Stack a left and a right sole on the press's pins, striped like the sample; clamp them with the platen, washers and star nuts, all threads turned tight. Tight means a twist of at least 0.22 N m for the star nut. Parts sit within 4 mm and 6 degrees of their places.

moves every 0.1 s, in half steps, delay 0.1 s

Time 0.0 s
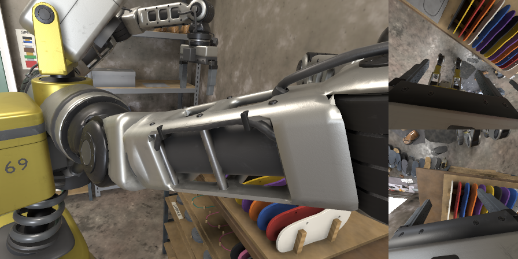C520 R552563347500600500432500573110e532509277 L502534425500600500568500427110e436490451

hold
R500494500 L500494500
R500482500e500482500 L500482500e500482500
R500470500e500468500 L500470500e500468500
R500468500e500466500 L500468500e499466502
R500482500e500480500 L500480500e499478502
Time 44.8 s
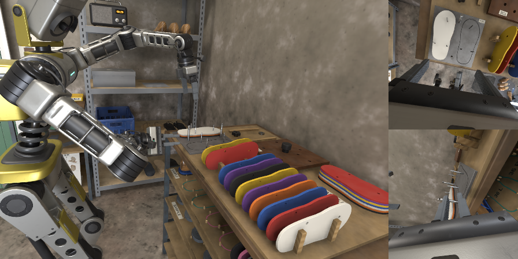C520 R490596472589507545516587454020e461576383 L498553495519598508538500408110e425498526

R535500415467502481500e515460429
R535498415466500483500e514454431
R535498415466500483500e506456429
R533500414466502483500e498460432
R532498416466502483500e494458435
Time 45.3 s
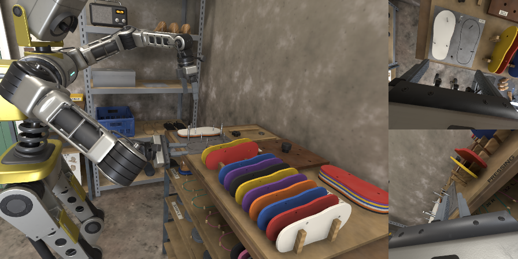C520 R500596447591506542529562427020e464563360 L498553495519598508538500408110e425498526

R534498417466500483500
R534498417467500481500
R533498414467500481500
R537500416466502483500
R540502419466502483500e480464455
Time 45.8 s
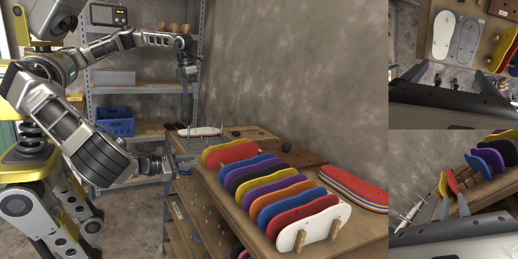C520 R508595426592505540536534413020e461554345 L498553495519598508538500408110e425498526

R545506426466500483500e484468465
R554508435468500484500e487476476
R561510452473502487500e497486492
R566508474482502491500
R563506498489500495500
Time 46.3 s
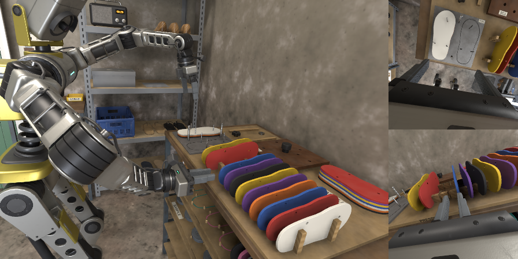C520 R524598409592503538538502408020e457547338 L498553495519598508538500408110e425498526

R556502512
R543502517
R528502511
R514500507
hold
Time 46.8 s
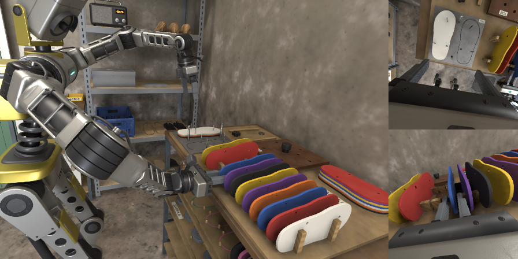C520 R534598412592502538538500408020e461548343 L498553495519598508538500408110e425498526

hold
hold
R500500500500500500480
hold
hold
hold
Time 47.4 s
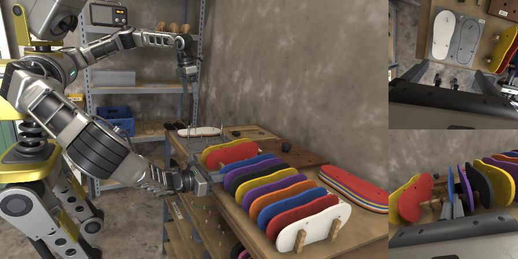C520 R534598412592502538538500408003e461548343 L498553495519598508538500408110e425498526

R500496500
R500486500
R500466500
R500444500
R499422502e490462475
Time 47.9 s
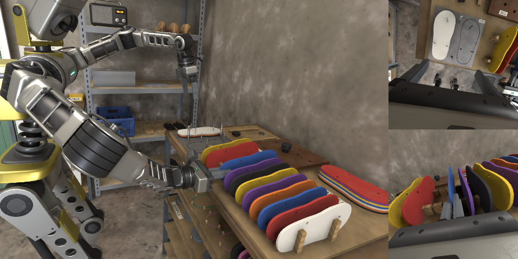C520 R534591412592503538538500408003e460545340 L498553495519598508538500408110e425498526

R498406504502500501500e487452471
R495408515509500504500
R488422530517498506500
R480444550524498510500
R472470571530500512500
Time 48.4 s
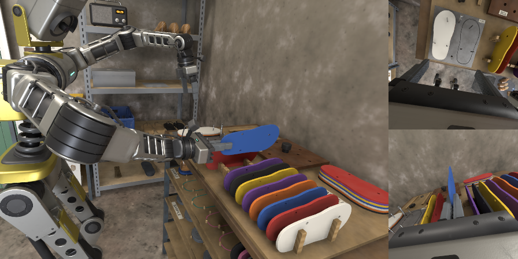C520 R532571417592503539539509408003e458537336 L498553495519598508538500408110e425498526

R467488586533500514500
R465500590533498514500e541518562
R464504592533498514500
R464504592532498516500
R464506592532498516500
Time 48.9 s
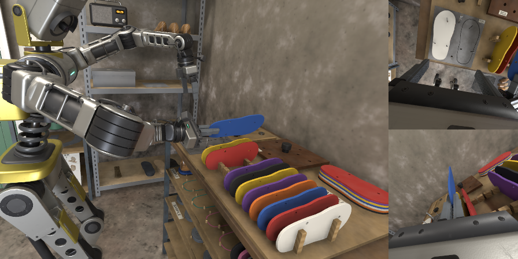C520 R522569443591504541535544418003e468542352 L498553495519598508538500408110e425498526

R462504591531498513500
R462506591531498513500e519534579
R465510590533498514500e515532579
R465512590532498516500
R462514591532498516500
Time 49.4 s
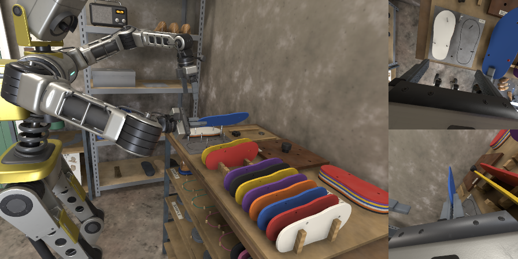C520 R513571467590503543528571436003e473552374 L498553495519598508538500408110e425498526

R462512591533498514500
R463512589533498514500e487538585
R465512590533498514500e481534584
R465514590531498515500e475534583
R462514591531498515500e468532583
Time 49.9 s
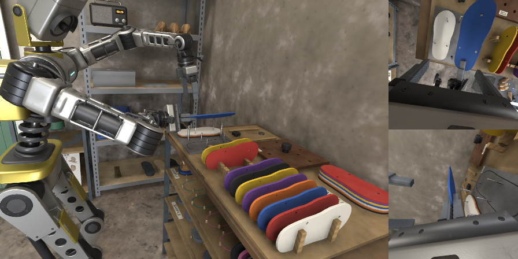C520 R503575491589502545517590461003e468563397 L498553495519598508539500408110e425498526

R463512589533498514500e464528583
R467518582533498514500
R472530566532496516500
R481540544529496514500
R490552520526498511500
